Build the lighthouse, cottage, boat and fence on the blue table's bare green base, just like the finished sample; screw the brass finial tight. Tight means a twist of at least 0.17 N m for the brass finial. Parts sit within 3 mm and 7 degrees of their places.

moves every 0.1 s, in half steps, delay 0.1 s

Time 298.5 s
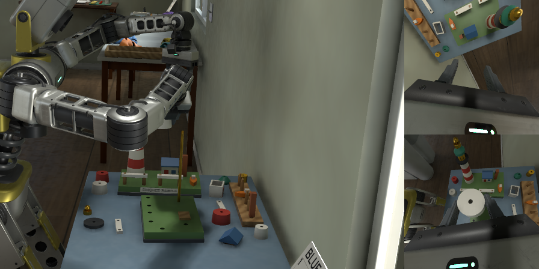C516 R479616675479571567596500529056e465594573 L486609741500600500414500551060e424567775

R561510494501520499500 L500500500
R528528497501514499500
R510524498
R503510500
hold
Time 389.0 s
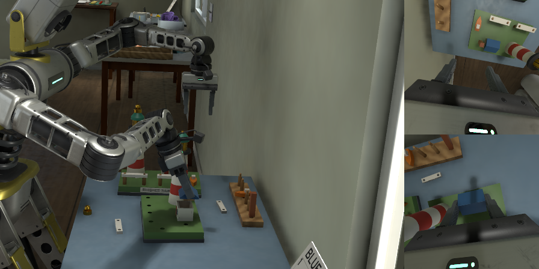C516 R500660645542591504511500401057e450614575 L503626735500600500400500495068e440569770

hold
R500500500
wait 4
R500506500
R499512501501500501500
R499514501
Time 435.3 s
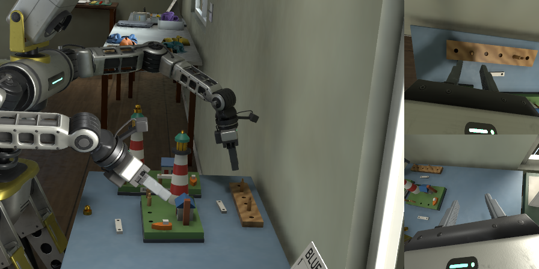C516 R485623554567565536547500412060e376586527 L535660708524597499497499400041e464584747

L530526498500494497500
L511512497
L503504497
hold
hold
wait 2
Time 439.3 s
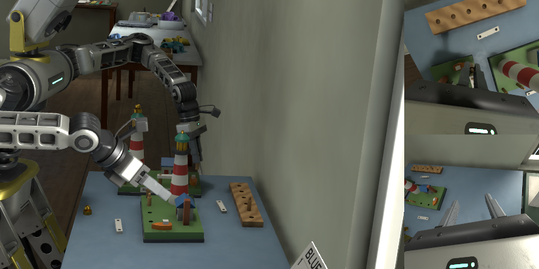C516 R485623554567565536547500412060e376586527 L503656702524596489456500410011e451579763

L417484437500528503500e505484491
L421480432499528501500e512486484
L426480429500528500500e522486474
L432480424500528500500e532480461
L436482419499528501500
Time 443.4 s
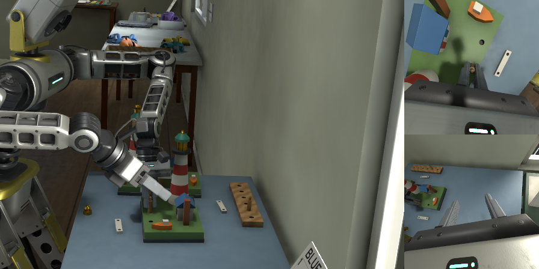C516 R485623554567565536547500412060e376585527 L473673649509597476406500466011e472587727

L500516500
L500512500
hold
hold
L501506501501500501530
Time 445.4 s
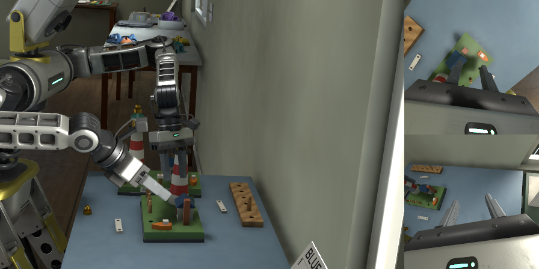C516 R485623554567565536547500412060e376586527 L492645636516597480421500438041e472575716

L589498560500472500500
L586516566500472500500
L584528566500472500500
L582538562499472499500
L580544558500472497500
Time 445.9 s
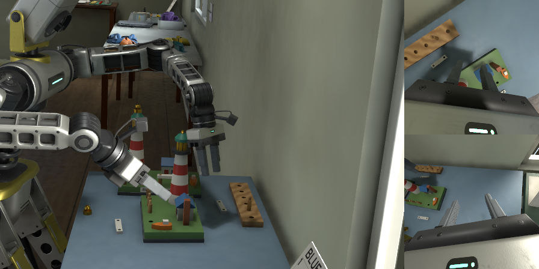C516 R485623554567565536547500412060e376586527 L516647653520597484441499419041e472578723

L579550556501472499500
L578554552500474500500
L575554546500474500500
L570550539501476499500
L554540530500480497500
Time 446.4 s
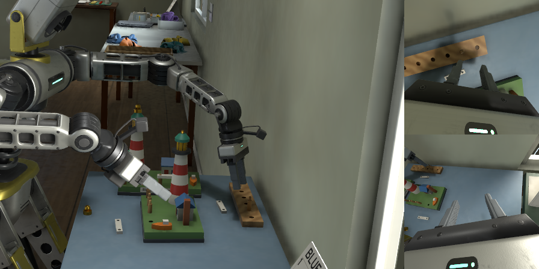C516 R485623554567565536547500412060e376586527 L536660666523597490461499408041e473589720

L536528520500486497500
L519514509
L507504501500498500500
L501500499
hold
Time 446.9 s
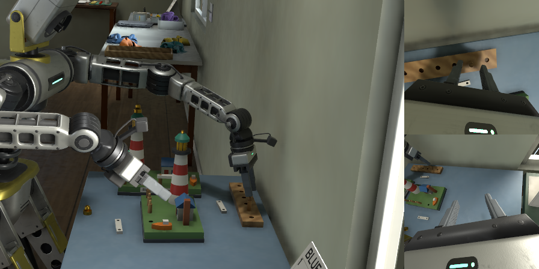C516 R485623554567565536547500412060e376586527 L545667671525597492472500404041e473595714

hold
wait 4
L500512500500500500491
L500524500
L500534500
L500538500
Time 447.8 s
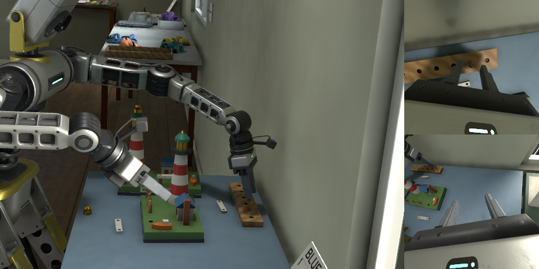C516 R485623554567565536547500412060e376586527 L545669671525597492472500404041e473596713

L500534500
L500526500
L500514500
hold
hold
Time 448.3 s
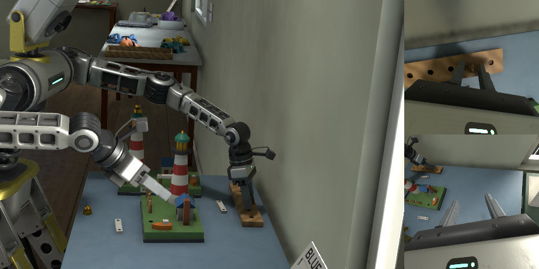C516 R485623554567565536547500412060e376586527 L545677671525597492472500404032e473601711

L500500500500500500469
hold
hold
hold
L500496500
L500482500
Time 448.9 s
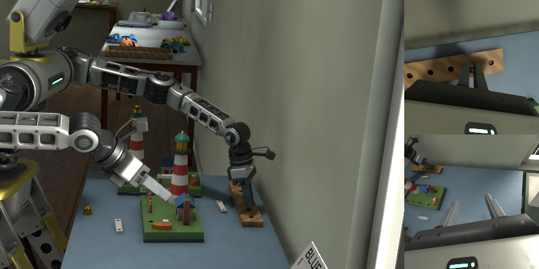C516 R485623554567565536547500412060e376586527 L545677671525597492472500404011e473601711

L499464499500502500500
L488450489500510500500
L475442476500518500500
L452442457500526500500e502446527
Re499500501 L432448441500532500500e499448524
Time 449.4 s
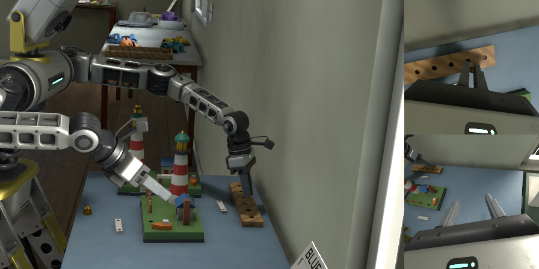C516 R485623554567565536547500412060e376586527 L543668669525597491467500406011e473594715

L421454435500536500500
L417458440500536503500
L412456444500534503500
L407460447499534501500
L403468451500534500500
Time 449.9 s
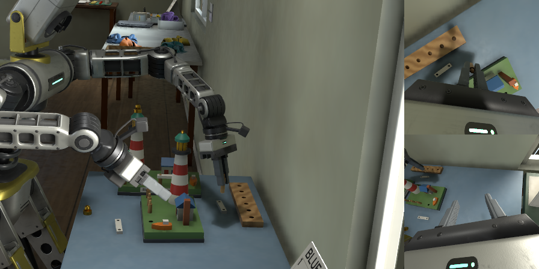C516 R485623554567565536547500412060e376586527 L523655654521597484439500420011e473582721

L401476456501534501500
L400488457500536503500
L396502458499536501500
L400524463500534500500e502500483
L410546467500534500500e505512474
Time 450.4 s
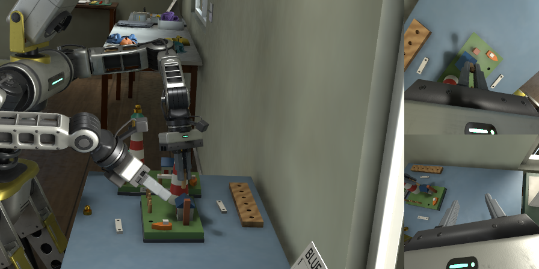C516 R485623554567565536547500412060e376586527 L496648642514597479417500444011e472577721

L429568473499534501500
L447578483499530501500
L470570491500522500500
L487550496500516500500
L499526499
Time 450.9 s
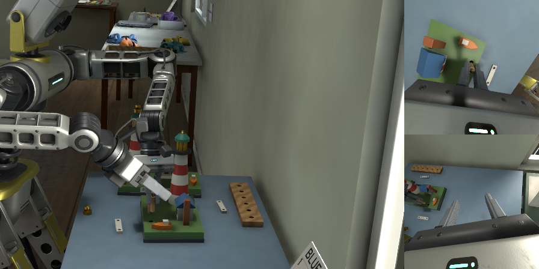C516 R485623554567565536547500412060e376586527 L476666634507597475404500473011e473585715

hold
hold
L500500500
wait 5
L500504500
L500508500
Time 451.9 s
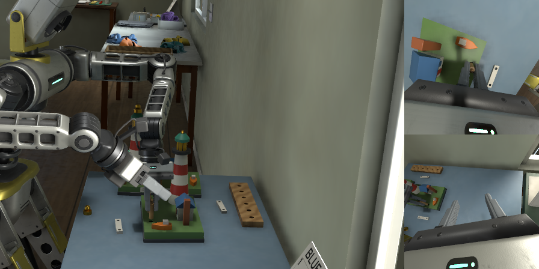C516 R485623554567565536547500412060e376586527 L475669634506597475403500476011e474588715

L500512500
L500510500
L500506500
L503502500
L500502500
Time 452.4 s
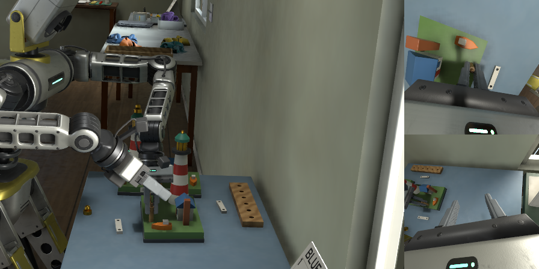C516 R485623554567565536547500412060e376586527 L475671634506597475403500476011e474589714

L499502501
L497504500
L499504499
L499506499
L500506500
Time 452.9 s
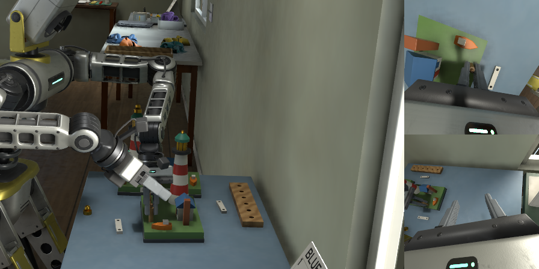C516 R485623554567565536547500412060e376586527 L475672634506597475403500476011e474590714

L501504501
hold
hold
L500510500
L500516500
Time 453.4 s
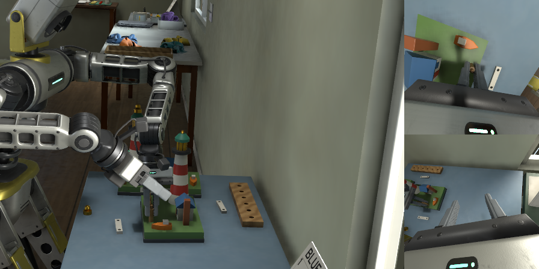C516 R485623554567565536547500412060e376586527 L475673634506597475403500476011e474590714

L500516500
L500510500
L500506500
hold
hold
R495510514500494500480 L500504500501500501540
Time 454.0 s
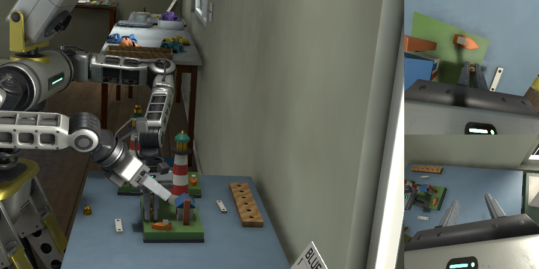C516 R485623554567564536547500412060e376586527 L475676634506597475403500476011e474592713

R488520533499486501500 L500502500501500501540
R481532554497478503500 L499482499500502500528
R475542570499472504500 L499458501499500499500
R472548578497468506500 L495442514500490500500e499456516
R469550581496466504500 L488436530500482500500
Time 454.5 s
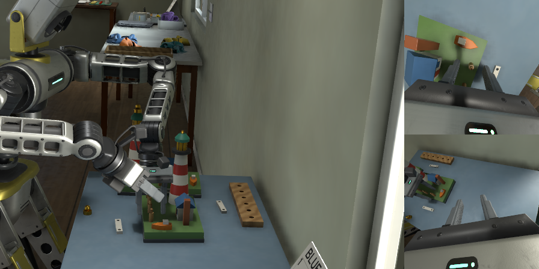C516 R480631567558567547562500422040e378587526 L475670635506597475403500476060e474590714

R469552581496464504500 L481440557500474500500
R469552581496464504500 L474450583501468501500
R469550581494466503500 L475456595501466501500
R469548581494466503500 L481462601501464501500
R468550580496466504500 L492468606501466501500e455476596
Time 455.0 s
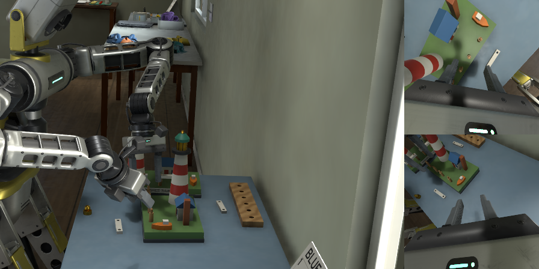C516 R472645590538571559585499447040e386593526 L469655654513597478413500450060e470578731

R468550580497466503500e550536509 L505472607501468501500e446478597
R469550578496466502500 L518474606501468501500
R471548577493466502500 L531474604501468501500
R468552577493464502500 L542472601503470503500
R468550577494466500500 L549470597503470503500
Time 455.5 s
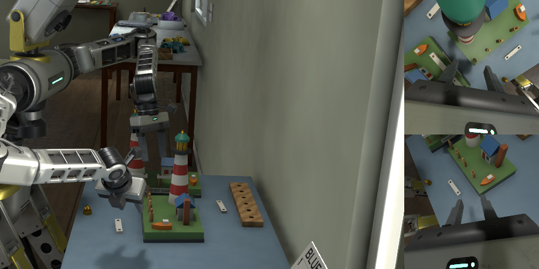C516 R464659612515575565597500477040e400604529 L474647683518597483433499426060e455574759

R469550576496466502500 L553470592501470501500
R471548574494466500500 L554468591501472501500e446504542
R472548573494468500500 L556466589501474501500e454500531
R473544566494470500500 L556464589503474500500e464504523
R479534551494476500500 L553462589503474503500e471504519
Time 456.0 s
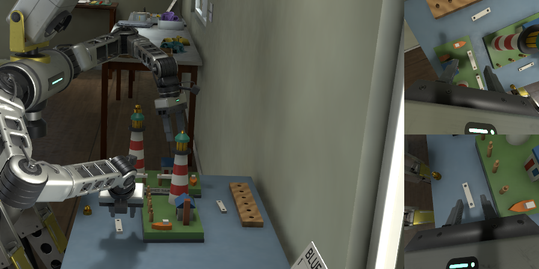C516 R456671631496577563600500506040e416617539 L487639706520597488452499412060e439576773

R487522534497484500500 L551460588501474501500e478500512
R493510516 L549460585501476501500e485500507
R497502506 L543464580501480501500e492498503
L534472563501484501500
R500500500 L524480542503488500500
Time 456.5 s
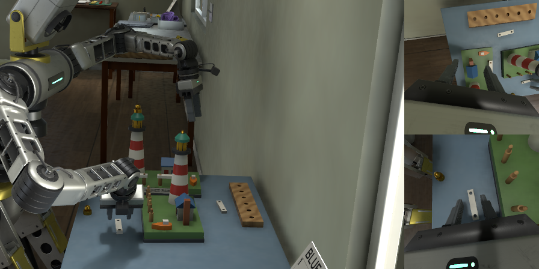C516 R453677639488579560598500519040e423622545 L501629729520598494474499404060e433576776

L513488521
hold
hold
hold
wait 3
R500512500500498500496
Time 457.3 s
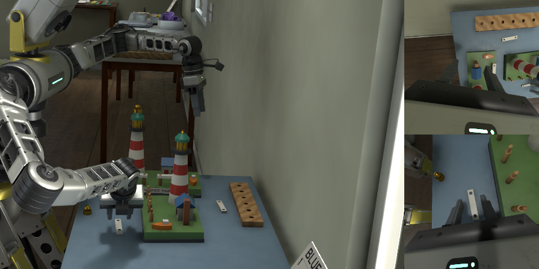C516 R453677639488579560598500519040e422622545 L504626735520598496479500402060e433576776

R500524500
R497528500
R499524499
R500516500
hold
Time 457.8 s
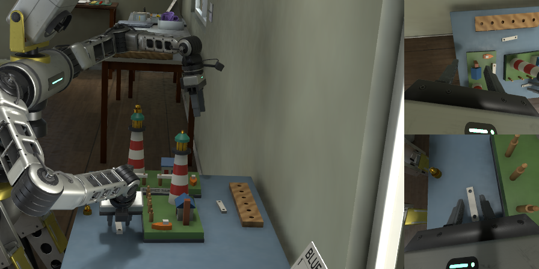C516 R453682639488579560598500520036e422624546 L504626735520598496479500402060e433576776

hold
hold
R500498500500500500464
hold
hold
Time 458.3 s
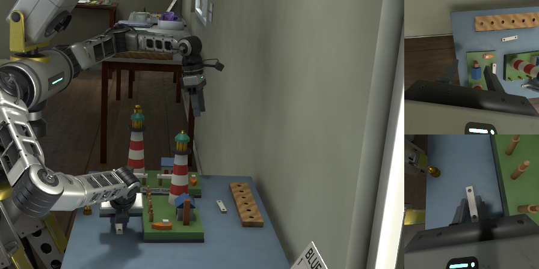C516 R453683639488579560598500520014e422624546 L504626735520598496479500402060e433576776

hold
R500492500
R503474503500502500500e507484496
R509456514500504500500
R519442532500504500500
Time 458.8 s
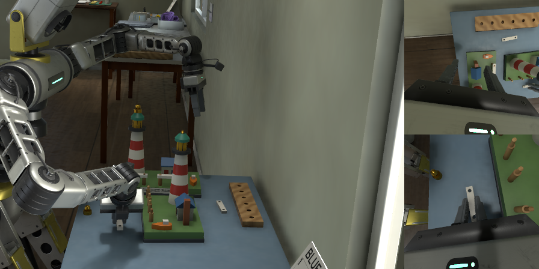C516 R453679640488579560598500519014e423623546 L504626735521598496479500402060e433576776

R527436550500504500500
R533436564500504500500
R536442573500504500500
R539450578500504500500
R541468578500504500500
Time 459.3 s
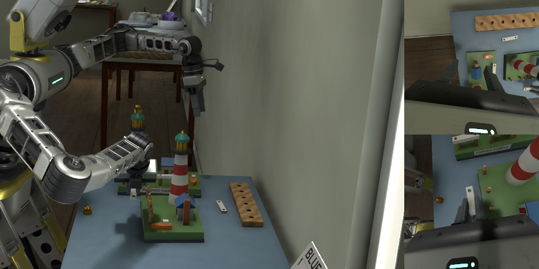C516 R462662656490579560599500515014e435620555 L504626735520598496479500402060e433575776

R544490575
R535510559501502499500
R519524532
R507526513
hold
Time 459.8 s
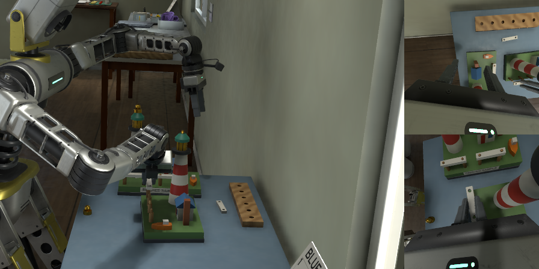C516 R470663671492579561599500513014e446621571 L504626735520598496479500402060e433575776

hold
hold
hold
R500502500
hold
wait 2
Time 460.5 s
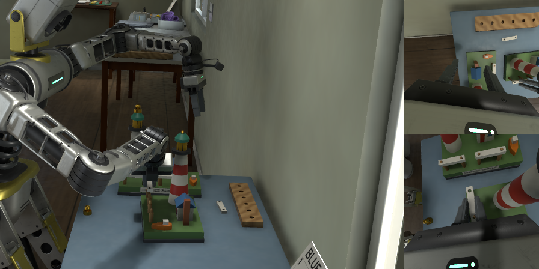C516 R470664671492579561599500513014e445622572 L504626735520598496479500402060e433575776

R500506500
R500512500
R499514499
R499514499
R500518500
R501520501
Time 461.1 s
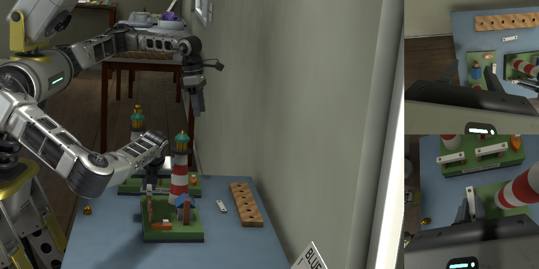C516 R470667671492579561599500513014e445623572 L504626735520598496479500402060e433575776

R500512500
hold
R500506500
hold
R500506500499500501540 L501502499500500500481
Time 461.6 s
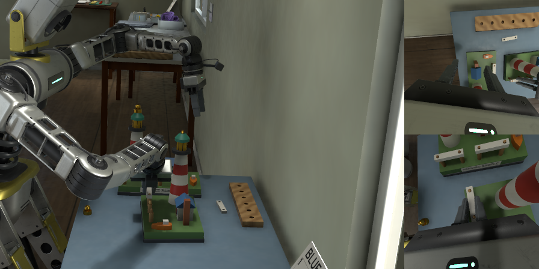C516 R470669671492579561599500513014e444624572 L504626735521598496479500402060e433575776

R500506500499500501540 L504510490499506501500
R500500500500500500533 L509522479500514503500
R503484489 L513536463502522504500
R505470474 L519546451502530504500
R506458459500510500500 L520552447502534504500
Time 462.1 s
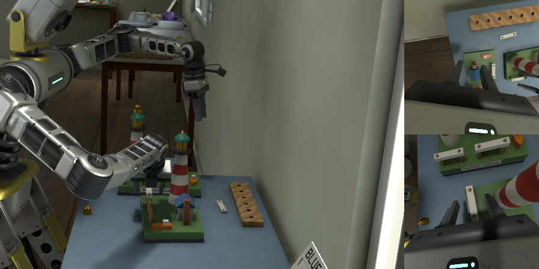C516 R470668670492579561599500513059e444623571 L506631730518598494469500405041e437575774

R506450445500520500500 L521554446503534506500
R510450429500528500500 L520554444503534506500
R511454419500534500500 L520554444503536506500
R511458413500536500500 L521554446504536504500
R512464412500534500500 L521552446503534503500e550510448
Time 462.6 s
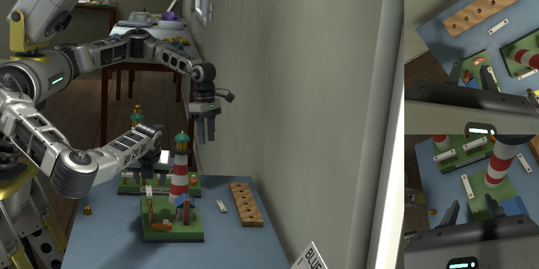C516 R472656653505579561600500493059e437617555 L512645715510599492440500420041e451577764

R514468413500534500500e446464435 L521554446503534503500
R512470415500534500500 L521554446504536504500
R512472415500534500500 L521554446506536503500
R512474415499534501500 L521554446506534503500
R514474416500534500500 L521554446504534501500
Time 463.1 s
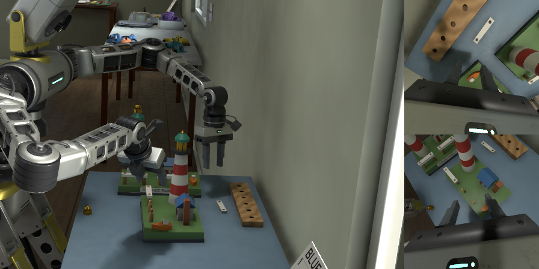C516 R476647629525579556592500460059e422608539 L517661700504600494417500445041e464582748

R515474418500534500500 L521554446504534501500
R512474418500534500500 L520552450504534501500
R512476418500534500500 L519548454504532501500
R514478419500536500500 L516536466506524500500
R512478421500536500500 L512524476504516498500
